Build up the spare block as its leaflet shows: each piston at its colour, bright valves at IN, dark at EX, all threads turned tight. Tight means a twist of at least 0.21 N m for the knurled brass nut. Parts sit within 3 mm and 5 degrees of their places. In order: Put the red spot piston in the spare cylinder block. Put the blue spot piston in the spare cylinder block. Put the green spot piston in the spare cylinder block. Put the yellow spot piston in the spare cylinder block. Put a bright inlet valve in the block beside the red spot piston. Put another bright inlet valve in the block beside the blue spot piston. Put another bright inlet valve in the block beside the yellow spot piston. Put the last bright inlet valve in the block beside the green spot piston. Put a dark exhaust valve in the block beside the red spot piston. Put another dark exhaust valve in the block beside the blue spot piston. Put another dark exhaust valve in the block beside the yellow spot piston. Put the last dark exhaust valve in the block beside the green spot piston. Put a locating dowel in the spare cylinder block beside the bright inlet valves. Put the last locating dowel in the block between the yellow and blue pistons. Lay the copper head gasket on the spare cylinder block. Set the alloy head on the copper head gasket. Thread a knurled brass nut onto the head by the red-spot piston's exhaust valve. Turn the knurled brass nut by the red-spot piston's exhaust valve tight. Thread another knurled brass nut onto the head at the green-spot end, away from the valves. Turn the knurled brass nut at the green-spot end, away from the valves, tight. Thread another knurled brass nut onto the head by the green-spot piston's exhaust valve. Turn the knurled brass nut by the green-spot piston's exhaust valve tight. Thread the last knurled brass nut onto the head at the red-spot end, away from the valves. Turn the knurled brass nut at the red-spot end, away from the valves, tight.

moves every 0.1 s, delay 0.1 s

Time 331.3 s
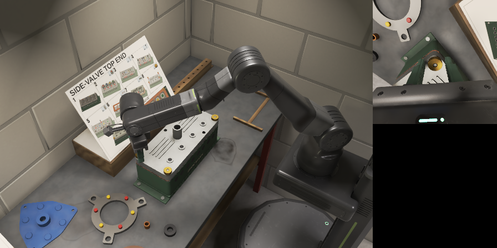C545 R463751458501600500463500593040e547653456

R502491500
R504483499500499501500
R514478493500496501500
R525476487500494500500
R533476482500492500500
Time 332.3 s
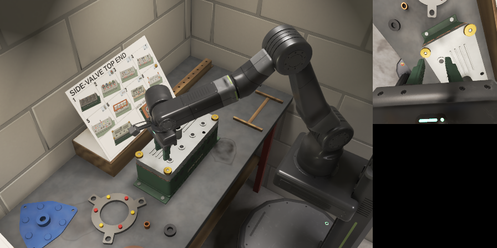C545 R487732445499600500443499582040e569635453

R538481481500490500500
R535484482500491500500
R526492486500494499500
R516499491
R507501496
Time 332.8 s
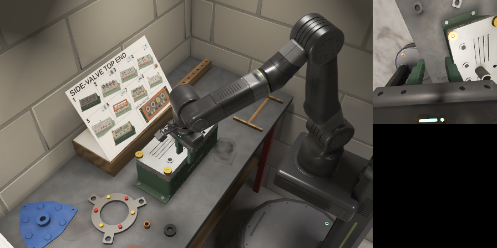C545 R504724436500600500431500573040e585626453

R503500500
hold
hold
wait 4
R500500500
hold
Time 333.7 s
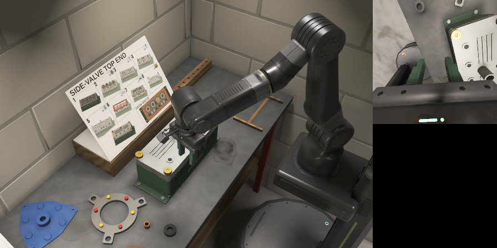C545 R505725435500600500431500573040e586626453

hold
hold
hold
hold
hold
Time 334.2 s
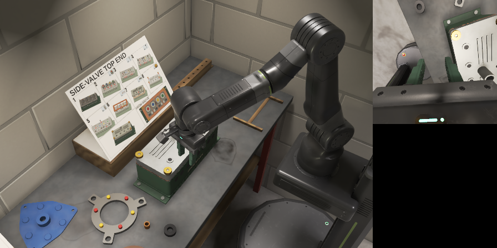C545 R505725435500600500431500573040e586626453

hold
hold
hold
hold
hold
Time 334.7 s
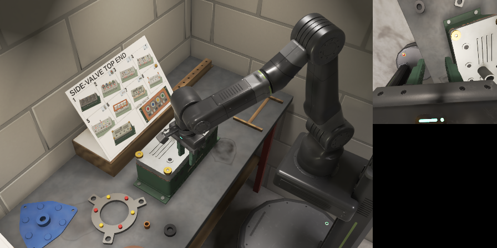C545 R505725435500600500431500573040e586626453

done
